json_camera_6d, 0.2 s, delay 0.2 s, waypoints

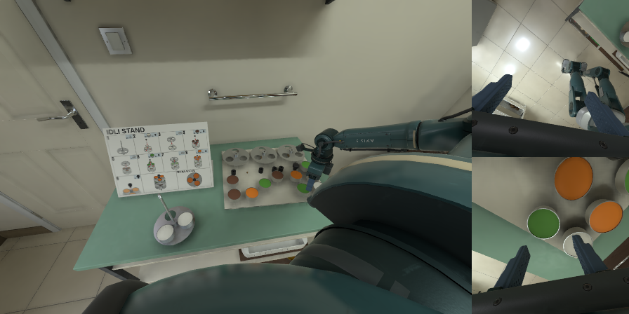R 315 105 650, 6 78 62, 61 -52 60, 65. L -471 142 -16, 0 75 66, 83 -37 42, 110. Base. Head -34 41. Camera 598, 0 -75 -66
{"right": {"position": [0.315, 0.105, 0.650], "rotation": [-0.789, -0.344, 0.509, 0.611, -0.520, 0.597], "gripper": 0.065}, "left": {"position": [-0.471, 0.142, -0.016], "rotation": [-0.564, -0.546, 0.620, 0.826, -0.372, 0.424], "gripper": 0.110}, "base": [0.000, 0.000, 0.000], "head": [-0.600, 0.721]}

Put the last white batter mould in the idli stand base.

{"right": {"position": [0.371, 0.105, 0.668], "rotation": [-0.689, -0.338, 0.641, 0.715, -0.460, 0.526], "gripper": 0.065}, "left": {"position": [-0.471, 0.142, -0.016], "rotation": [-0.564, -0.546, 0.620, 0.826, -0.372, 0.424], "gripper": 0.110}, "base": [0.000, 0.000, 0.000], "head": [-0.583, 0.718]}
